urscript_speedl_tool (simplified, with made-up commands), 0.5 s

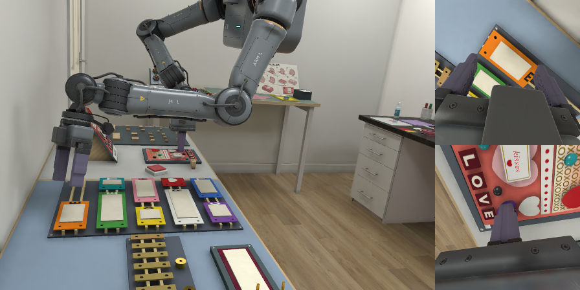R -102 430 1426, 0 100 0, -97 0 -25, 0. L -314 349 830, -5 95 -32, -65 21 73, 94. Base. Camera 1276, 3 27 96, 100 -10 0

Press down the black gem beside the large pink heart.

right: speedl(in_tool([0.060, -0.017, -0.014, 0.00, 0.00, 0.00]), a=5)
right: rq_move(254)
left: speedl(in_tool([0.000, 0.000, 0.000, 0.00, 0.00, 0.00]), a=5)
left: rq_move(0)
set_base([0.000, 0.000, 0.000])
